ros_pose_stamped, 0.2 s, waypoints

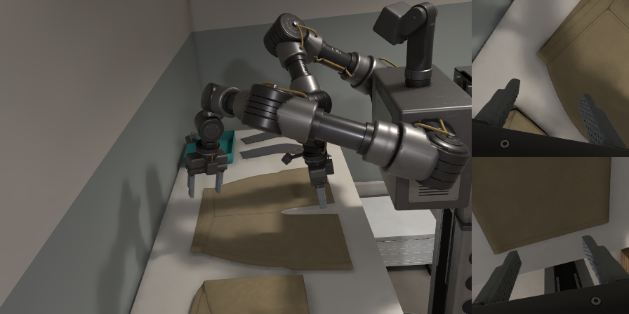R 300 -4 152, -12 -1 -99, -1 -100 1, 76. L 640 31 214, 20 -1 -98, -85 -51 -17, 73. Base. Camera 365 1159 867, 14 -89 -43, -99 -9 -11
right_pose: {position: {x: 0.3005, y: -0.0041, z: 0.1519}, orientation: {x: 0.998, y: -0.007, z: -0.058, w: 0.004}}
right_gripper: {position: 0.0760}
left_pose: {position: {x: 0.6402, y: 0.0314, z: 0.2137}, orientation: {x: -0.864, y: 0.494, z: -0.091, w: 0.044}}
left_gripper: {position: 0.0730}
base: {forward: 0.0000, left: 0.0000, turn_left: 0.000}

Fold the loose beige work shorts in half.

right_pose: {position: {x: 0.2936, y: 0.0113, z: 0.1438}, orientation: {x: 0.998, y: -0.003, z: -0.067, w: 0.004}}
right_gripper: {position: 0.0730}
left_pose: {position: {x: 0.6467, y: 0.0337, z: 0.2005}, orientation: {x: -0.891, y: 0.439, z: -0.101, w: 0.051}}
left_gripper: {position: 0.0690}
